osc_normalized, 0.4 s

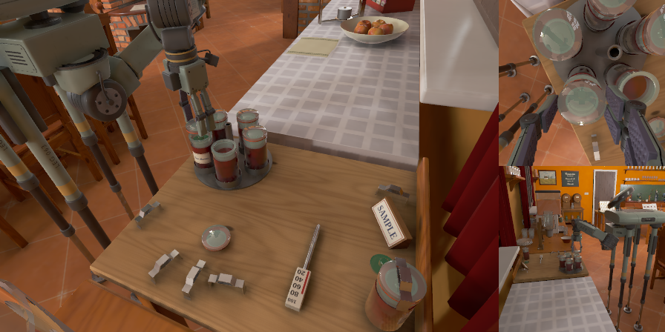R 517 17 148, 0 0 -100, 93 -37 0, 58. Base. Camera 888 -457 504, -34 67 -66, 91 40 -7

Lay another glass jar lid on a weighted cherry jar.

[0.001, 0.004, -0.062, 0.000, 0.000, 0.000, 0.11, 0.000, 0.000, 0.000]
